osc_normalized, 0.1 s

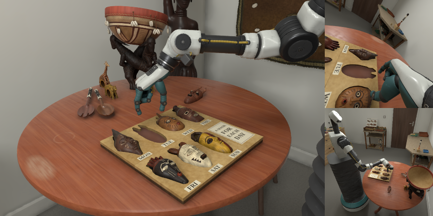R 515 -383 76, 1 0 -100, 97 23 2, 38, tips 15 10 124, 15 83 126, 7 44 74, -10 41 65, -22 39 58. Base. Camera 526 381 436, -6 -90 -42, -100 8 -4

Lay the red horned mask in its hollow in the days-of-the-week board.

[-0.113, -0.138, 0.001, 0.000, 0.001, -0.155, 0.21, 0.000, 0.000, 0.000, 0.000, 0.000, 0.000, 0.000, 0.000, 0.000, 0.000, 0.000, 0.000, 0.000, 0.000, 0.000, 0.000, 0.000, 0.000]
